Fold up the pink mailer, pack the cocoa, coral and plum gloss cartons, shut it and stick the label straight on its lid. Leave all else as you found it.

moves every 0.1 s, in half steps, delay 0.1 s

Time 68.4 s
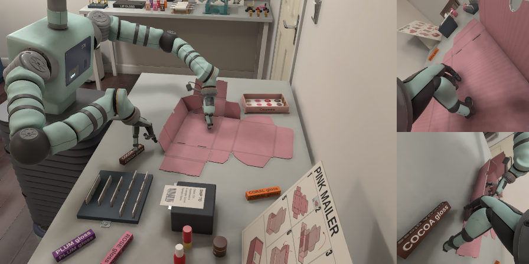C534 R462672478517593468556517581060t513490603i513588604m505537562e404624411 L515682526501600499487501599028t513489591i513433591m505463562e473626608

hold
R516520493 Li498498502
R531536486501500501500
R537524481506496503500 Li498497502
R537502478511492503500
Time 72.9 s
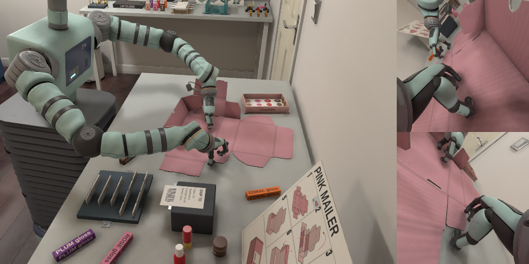C534 R524681472522597503566482573029t513511590i513567591m505537562e431638436 L515682526501600500486500599028t513489591i513432591m505463562e473626608

R504500510
R504500510
R504500510
hold
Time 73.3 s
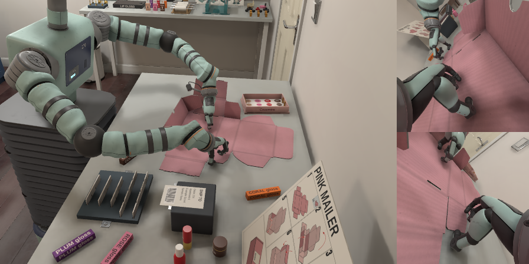C534 R525681473522597503566483573030t512509591i513567591m505537562e431638436 L515682526501600500486501599029t513489591i513433591m505463562e473626608

Rt502502499 Li498495502
Rt502503499 Lt500499500
Li498494502
Rt502504499 L497526503t499500500
Rt503504499 Lt499500500
R503496506 L497526503
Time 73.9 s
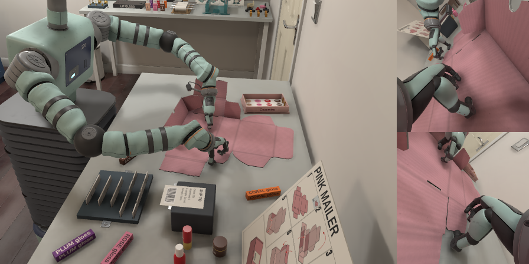C534 R525681473522597503566483573030t512509591i513567591m505537562e431638437 L515682526501600499486501599028t512489591i513432591m505463562e473626608

R503486509
R504474513t503504498
R505464517
R508456528501502501500t503505497
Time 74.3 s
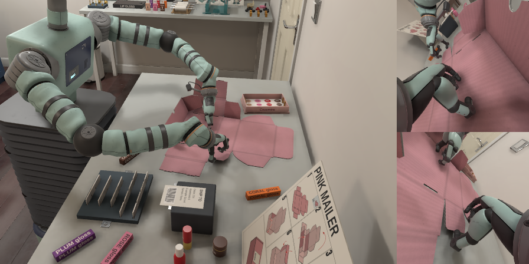C534 R525678473522597503566483573030t512510592i513567591m505537562e432636436 L515682526501600499486501599028t512489590i513432591m505463562e473626608

R509456535
R508474528
Rt504503498
hold
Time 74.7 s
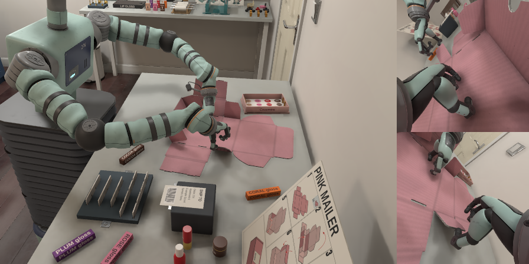C534 R526669478522598503566483573026t512513590i513567591m505537562e434632436 L515682526501600499486501599028t512488590i513432591m505463562e473626608

Rt504500499
hold
R504508504t503499500 Li499496503
R500506489t503498500
R495508474 Lt500501501
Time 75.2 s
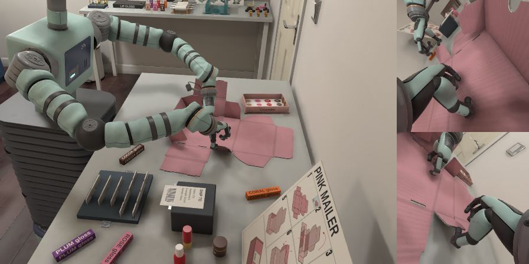C534 R526669477522598503566483573026t513514589i513567591m505537562e434632436 L515682526501600499486501599028t512488590i513432591m505463562e473626608

R493526470t501497500 Lt499502501
R495546477t498498500 Li499497502
R499548493
R504540507t498499500
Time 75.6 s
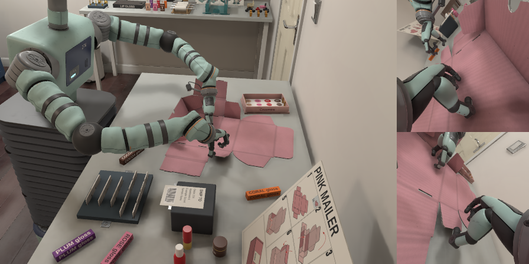C534 R524675472522598503566483573028t515512590i513567591m505537562e431635434 L515682526501600499486501599028t512489591i513432591m505463562e473626608

R508524523
R510504533 Lt498502501
R508482528
R507466524 Li499497502
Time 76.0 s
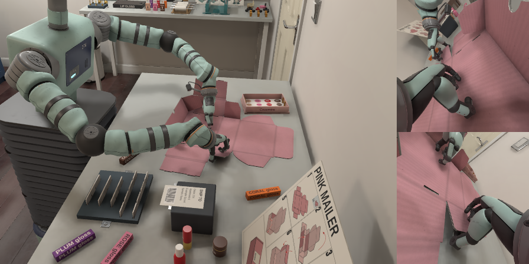C534 R526680476522598503566483573028t513511590i513567591m505537562e433637438 L515682526501600499486501599028t512489591i513432591m505463562e473626608

R508456531
R512456541
R515464553
R515478558
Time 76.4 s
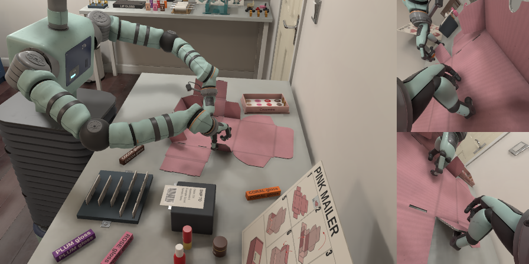C534 R527672483522597503566483573029t513511590i513567591m505537562e436633439 L515682526501600499486501599029t512489591i513432591m505463562e473626608

R516496560
R516510560
R514524551 Li499497502
R512532541
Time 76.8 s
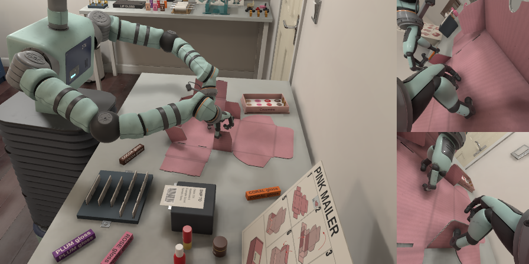C534 R530670495522598503566483573029t513511590i513567591m505537562e441632447 L515682526501600499486501599029t512489591i513432591m505463562e473626608

R508532528
R505520517t499500500
R503484506e506486500
R499450493
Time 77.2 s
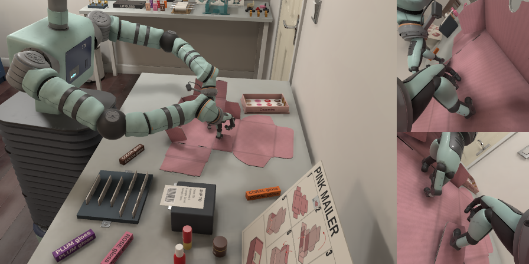C534 R532676503522598503566483573029t513511590i513567591m505537562e443635454 L515682526501600499486501599029t512489591i513432591m505463562e473626608

R492434469
R484434446501498501500
R464454429503488506500t501500500
R443476422506480509500
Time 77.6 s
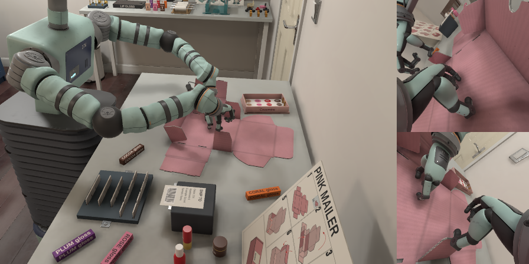C534 R531665499522597503566483573029t512511590i513567591m505537562e442628446 L515682526501600499486501599029t512489591i513432591m505463562e473626608

R433492417506478509500
R430504417506478509500
R430518423506478509500 Li499498502
R429528427506478509500
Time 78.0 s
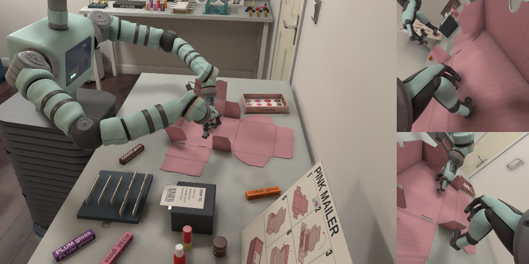C534 R518660482517598509557483581029t513511590i513567591m505537562e431629431 L515682526501600499486501599029t512489591i513432591m505463562e473626608

R429536430503480509500
R434542433503482509500
R446554441503488506500
R461562454501492504500
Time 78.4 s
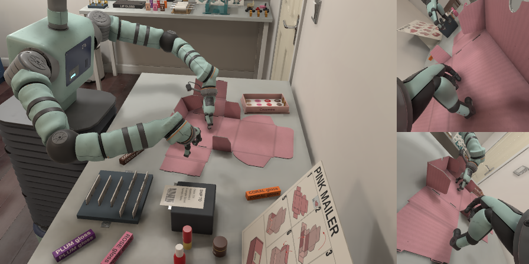C534 R500667464509599514543483589029t513511590i513567591m505537562e418632421 L515682526501600499486501599029t512489591i513432591m505463562e473626608

R481554474
R494542491
R501530499
R503520503
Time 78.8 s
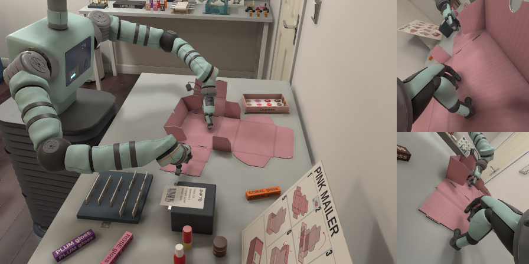C534 R494679458507599516540483590029t513511590i513567591m505537562e413638420 L515682526501600499486501599029t512489591i513432591m505463562e473626608

R504510507
R504502510
R504500513
R504500513
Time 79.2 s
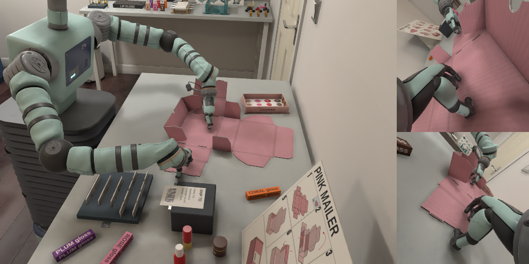C534 R495682459507599515540483590029t513511590i513567591m505537562e413639421 L515682526501600499486501599029t512489591i513432591m505463562e473626608

hold
Lt498501501
hold
Rt500502500
R504500507
R504500510 L497526503t498500501
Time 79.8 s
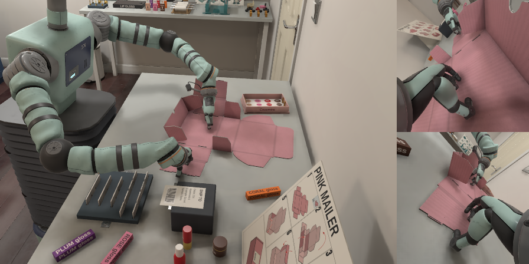C534 R495682460507599515540483590030t513510591i513567591m505537562e414639422 L515682526501600500486500599029t511490591i513432591m505463562e473626608

R504500513t500503499 L496526501
R506496511
R506492511t501505498 Li500497502
R504484513 Lt501499501i500502500
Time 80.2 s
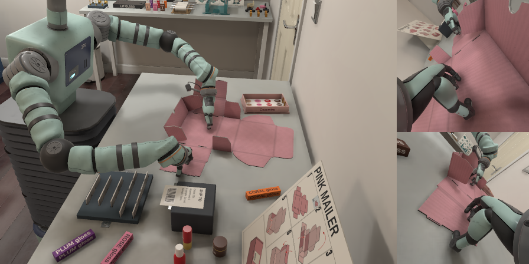C534 R495681460507599515540484590031t513508592i513567591m505537562e414639422 L514682526501600500486500599029t510490591i513432591m505463562e473626608

R504476513t500506497 Lt503496500i501506499m500500498
R505472517t500507497e506484494 L497526503t503493500i501508498m500500497
R507470521e507482496
R508468526t501508496 Lt503493499i500502500m500500497
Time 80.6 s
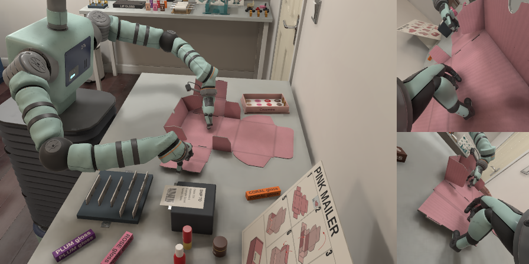C534 R495677461507599515540484590031t513508592i513567591m505537562e415636421 L514682526501600501486500599028t510490591i513435591m505463561e473626608

R510470530t500508496 Lt503500500i499493502m500500503
R511474534
R509480535t500506497 Lt504503501m500500503
R508494526 Li499493502
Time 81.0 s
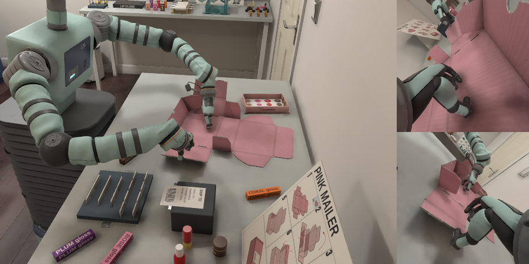C534 R496669464507599514540484590027t513513590i513567591m505537562e416632420 L514682526501600501486499599024t510487590i514437590m505463562e473626608

Rt500501499 Lt505503501i499493502
R504508507 Li499493502
Rt499497500
R501510499t499496501 Lt506504501i499494502
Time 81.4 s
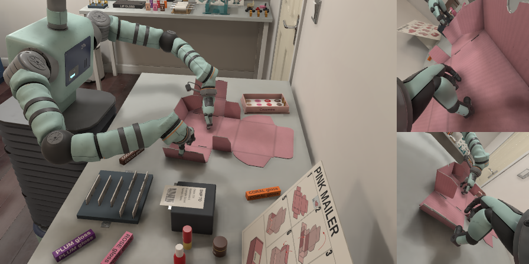C534 R497667467507599515540484590023t514517588i513567591m505537562e417632421 L514682526501600500486500599026t511487590i513434590m505463562e473626608

R492512474t499496501
R484518452t499496501 L499524504t507504500i499494502
R485538456
R492558472 Li498495503
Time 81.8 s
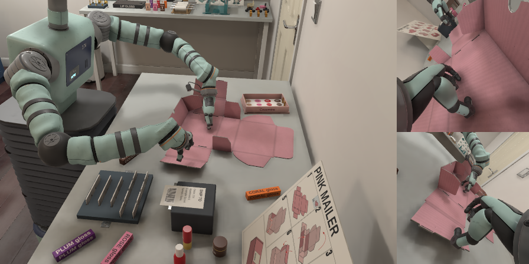C534 R495669462507599515540483590027t513513590i513567591m505537562e414632419 L515682526501600500487500599028t512488590i513432590m505463562e473626608

R497554494
R504540516 Lt506504501
R509520535t501500500
R512500547 Lt507505501
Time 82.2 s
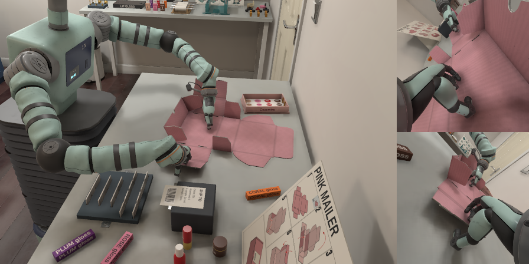C534 R494680459507599516540483590028t512511590i513567591m505537562e413638420 L515682526501600500487500599028t512488590i513432591m505463562e473626608

R509470538m500499500
R504444527
R505432528
R507426535 L497526506
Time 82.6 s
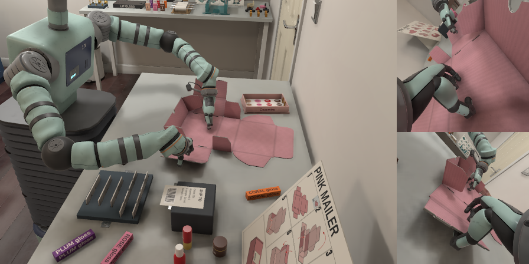C534 R496675467507599515540483590028t513511590i513567591m505536562e415636421 L515682525501600500487500599028t512489591i513433591m505463562e473626608

R512422552 Lt508505500
R515426564
R515446564
R513468557
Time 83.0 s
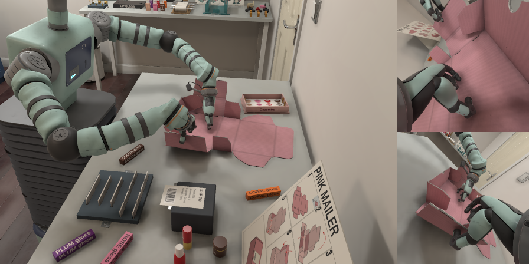C534 R498658478507599515540483590028t513511591i513567591m505536562e421629422 L515682525501600500487500599028t512489591i513433591m505463562e473626608

R512474552t499500500 Li498494503
R513478557
R520486570 Lt508505500
R523496581
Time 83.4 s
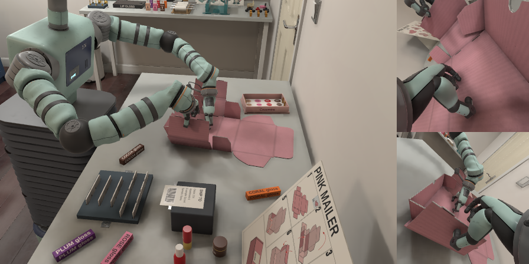C534 R500653488507599515540483590028t513511591i513567591m505536562e428626427 L515682525501600500487500599028t513489591i513433591m505463562e473626608

R520508575
R514512551
R500492494e497492494
R487472440e472480460
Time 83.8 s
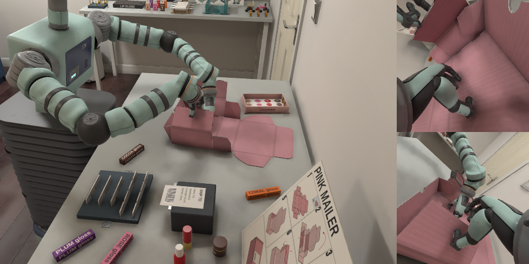C534 R504653505507599515540484590028t512511591i513567591m505536562e436627436 L515682526501600499487501599029t514489591i513432592m505463562e473626608

R478466412t501500500 Lt506504499i498494502
R478468412
R485468436 Lt505503499
R499474465497498500500
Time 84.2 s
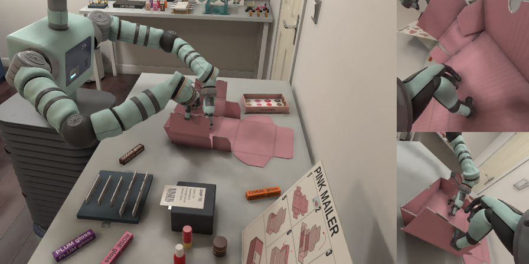C534 R501647491508599515540483590028t513511591i513567591m505536562e428622426 L515682526501600499487501599029t514490591i513432592m505463562e473626608

R530496488492494497500
R559518498484490496500
R572526502482486496500 Lt504504500
R574528504480486494500
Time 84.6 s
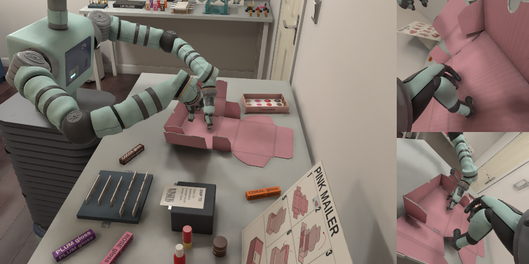C534 R506645484509599510536487592028t513511591i513567591m505536562e432620429 L515682526501600499487501599029t514489590i513432591m505463562e473626608

R572528502482486493500
R565526501482488493500 Li499495502
R538516502 Lt503504500
hold
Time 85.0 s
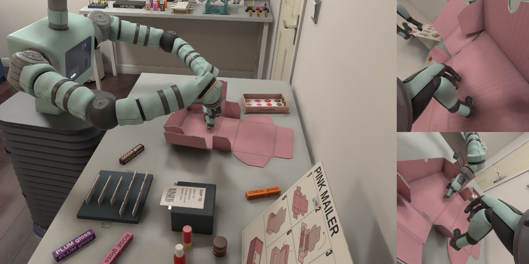C534 R520651484512599500526497596028t513511591i513567591m505536562e443618444 L515682526501600499487501599029t514489590i513432591m505463562e473626608

R501500499499500499500 Li498496502
hold
Lt503504500
Rt500499503i500503505m500500504
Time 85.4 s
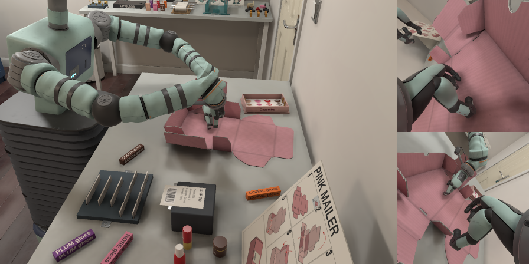C534 R523652484514599496525500597028t513511591i513567591m505536562e444618446 L515682526501600499487501599029t514489590i513432591m505463562e473626608

Rt503493510i501510511m499504519
R501500501t500486513i502518513m498523537
Rt500482510i504517508m498542537 Lt502504500
Rt500485504i504508503m499549524
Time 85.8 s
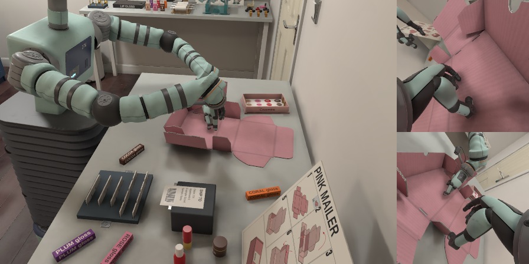C534 R523652484514599496525500597051t515501602i514583604m504545591e444618446 L515682526501600499487501599029t514489590i513432591m505463562e473626608

Rt499493500i503503499m500531507
Rt499497499m500518500 Li499496502
hold
hold
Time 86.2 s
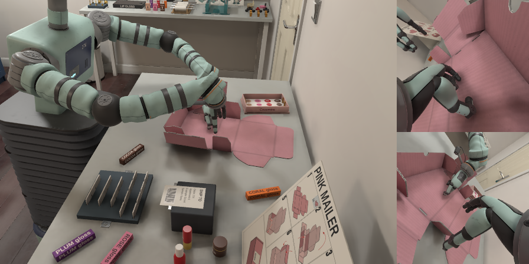C534 R523652484514599496525500597081t513491604i518588604m503587605e444618446 L515682526501600499487501599029t513489590i513432591m505463562e473626608

hold
R500508497t500509501i500490501m500494500 L497514506i499497502
R500516494500498500500t500515501i500484501m500488500 L494502503
R500518497t500516501i500484501m500488500 L490492493
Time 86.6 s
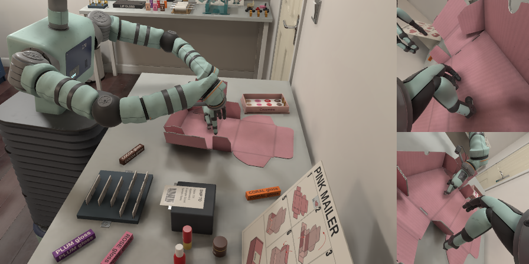C534 R523653483513599496525500597078t513494604i518584605m503586605e444618446 L515682526500600500487500599029t514490591i513431592m505463562e473626608

R496516501t500513500i500486500m500488500 L480482480t501502500
R493518501t500513500i500487500m500488500 L469484457t499499500
R494520500t500513500i500487500m500488500 L462492442t498497500i500502499
R496522499t500513500i500488500m500488500 L472508460i501503498
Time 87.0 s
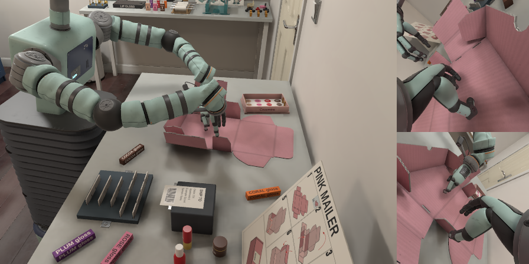C534 R523658483514599496524500597044t513511604i518565605m503571605e443621445 L510680519500600500487500599033t515492591i512429593m505463562e474624606

R497524500t500510500i500489500m500488500 L490518487t499498499
R499524501t500510500i500496500m500488500 L499520501
R497522503t500503500i500496500m500490500 L499518504
R497522503t500503500i500497500m500495500 L499524501t499500500
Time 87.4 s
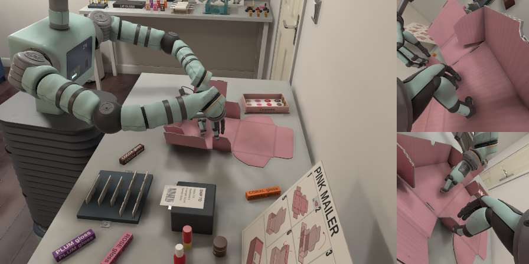C534 R523663483514599496524500597021t513523605i518554605m503558605e443623446 L508682515500600500487500599029t514489591i513432591m505463562e474626603

R500520500i500498500m500499500 L499530501
R503516497t501511497i500493498m500497499 Li500501501
R503514497t500502500i500499500m500499500 Li500502501
R503510500t500509498i500495499m500496499
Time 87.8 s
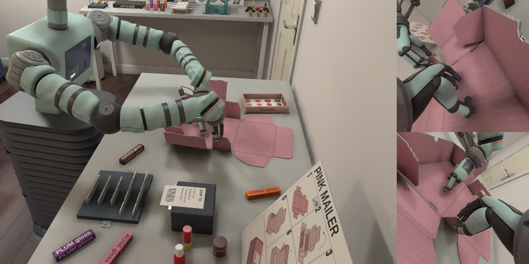C534 R522667483514599496524500597009t513529604i518550604m503552605e443626447 L508682515501600500486500599028t513488590i513431591m505463562e474626602

Rt499497501i500503501m500500501
hold
Rt500499501i500500501m500498500
Rt500503501i500496501m500494500 Li500502502
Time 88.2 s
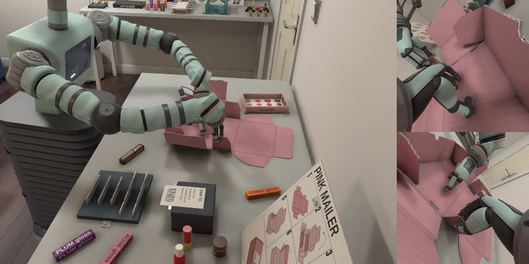C534 R522668484514599496524500597010t513529604i518551605m503551606e443626448 L508682515500600500486500599029t513489590i513432591m505463562e474626602

Rt500504500i500495500 Lt500501501
Rt500505500i500494500m500495500
Rt500506500i500494500m500495500 L500532503i500502502
Rt500505499i500496499m500498499
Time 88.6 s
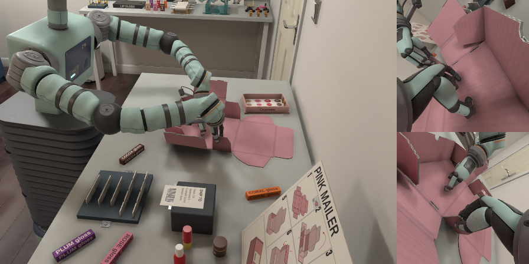C534 R522668484514599496524500597001t513532605i518546606m503546606e443626448 L508682515500600500486500599029t513489591i513432591m505463562e474626602

Rt502516493i499490495m501495497
Rt503526486i498484491m501492494
Rt504529484i498483490m501491495
Ri498481490m500490495
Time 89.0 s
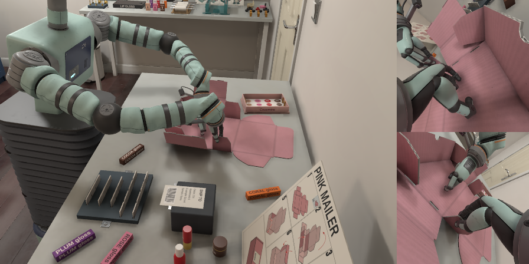C534 R523668484514599496524500597000t513534604i518544605m504544605e443626448 L508682515500600500486500599029t513489591i513432591m505463562e474626602

hold
R500500497
Lt499500500
hold
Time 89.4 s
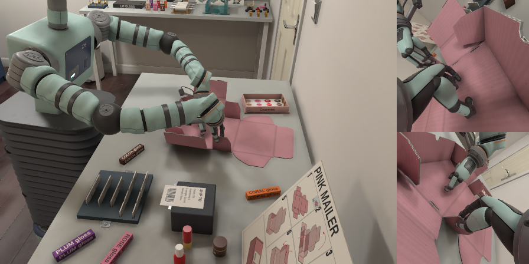C534 R522668484514599496524500597000t512534604i517544605m501544605e443626447 L508682515500600500486500599029t513489591i513432591m505463562e474626602

hold
R500500497
R499498499 Li500501502
R490496501
R482494504500500497500
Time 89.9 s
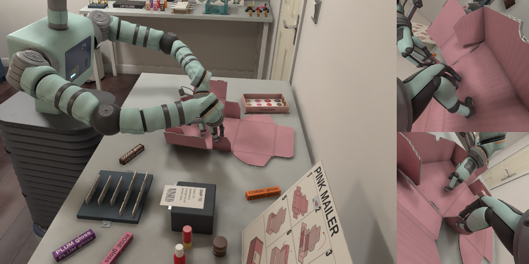C534 R522668484514599497524500597000t512534604i517544605m501544605e443626447 L508682515500600500486500599029t513489590i513432591m505463562e474626602

R476494507
R469496508500502497500 Lt499499500
R465502509499502496500e475504463
R462506509t506528485m503489494e476506467 Li499501502
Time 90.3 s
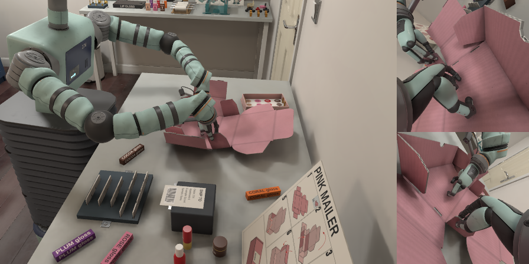C534 R517667485518598496525500597000t510534604i517543605m501545605e439628441 L508682515500600500486500599029t513489590i513432591m505463562e474626602

R463512511499500499500e478512474
R465520509499500496500
R467524510499500493500 L500532503
R470526507497500489500
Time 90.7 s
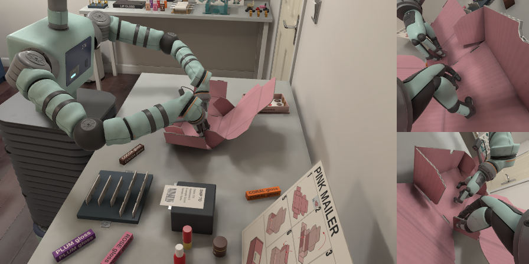C534 R509669488523597494525500597000t509534604i517543605m501545605e433631434 L508682515500600500486501599029t513489590i513432591m505463562e474626602

R476528507496500487500
R480526505497500489500
R484522504499500493500
R489518503
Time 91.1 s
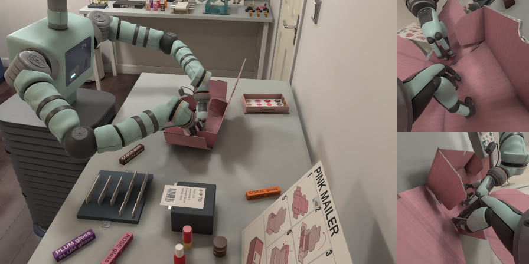C534 R505673489532594492525500597000t509534604i517543605m501545605e427635430 L508682515500600499486501599029t513489590i513432591m505463562e474626602

R493512501t509528485m504488494 Lt499499501
hold
hold
hold
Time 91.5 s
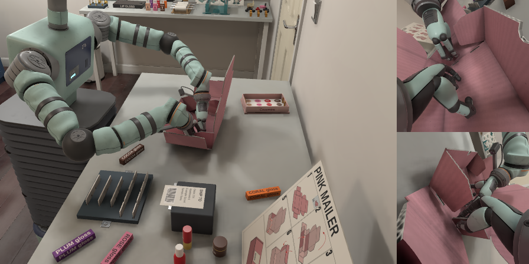C534 R504675489534594492525500597000t509534604i517543605m501545605e426636430 L508682515500600500486501599029t513489591i513432591m505463562e474626602

R497506500t510528485 L500520503
R497508500499498501500 L500506503
R497508500 L500482503t499499500
R496508499 L499456504500498500500
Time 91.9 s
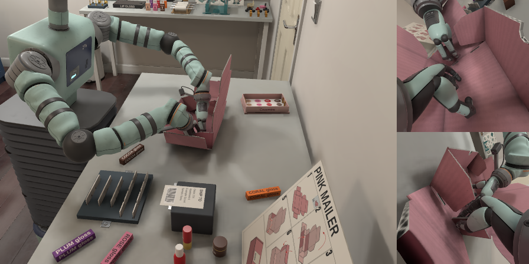C534 R504676489534594492524500597000t509534604i517543605m501545605e426637430 L508682515500600500486500599028t513489591i513433592m505463562e474626602

L496444510494486500500t501500499i500500499e504462524
L494448517490474498500
L493452518487468498500
L493454518486468500500t500501500i500499499
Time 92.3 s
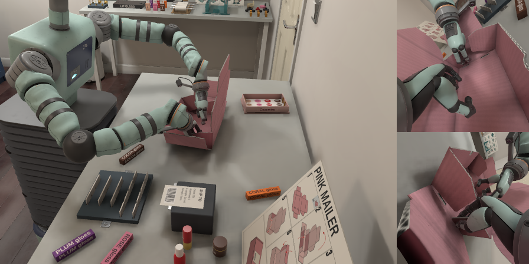C534 R504676489534594492524500597000t510534604i517543605m501545605e425636429 L508671518501600495473505596027t513488590i513433592m505463562e475619608

Rt510529485 L496456518486468500500
L494456517487468498500
L490458518487468498500
L487462518486468500500
